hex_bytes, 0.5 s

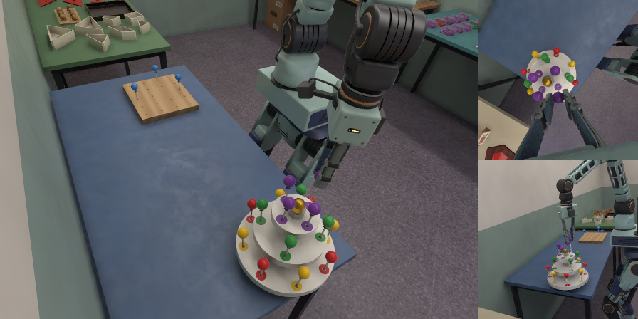R 197 419 397, -3 100 2, 17 -2 99, 24. Base. Camera 701, 5 70 71, 100 -7 0

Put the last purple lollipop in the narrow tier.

7ED8008D48297FD7E6DA2800800800
